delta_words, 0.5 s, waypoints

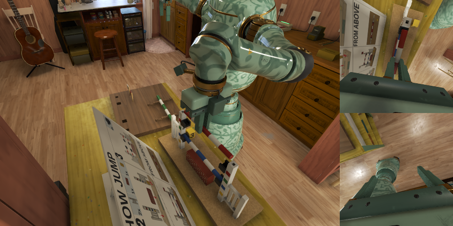R -31 273 1147, 0 100 0, -32 0 95, 110. L 82 347 348, 0 100 1, 87 -1 50, 11. Base. Camera 559, 0 65 76, 100 1 0

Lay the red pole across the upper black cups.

R right 0 L left 1 down 33 away 5 tipleft 1 close 11 B500500500
